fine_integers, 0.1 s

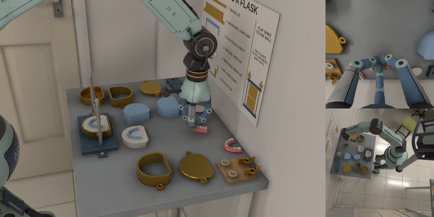R 567 -19 45, 0 0 -100, 49 87 0, 5, tips 0 -8 146, 8 3 146, -12 7 147. Base. Camera 245 -788 605, 24 82 -53, 96 -27 3
56733,-1876,4523,7997,30332,-41,467,0,-839,14553,834,293,14624,-1209,660,14697,0,0,0

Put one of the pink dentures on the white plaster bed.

51618,-80,5919,7874,30380,-44,0,0,-551,14424,279,207,14379,-519,321,14332,-7,-3,0
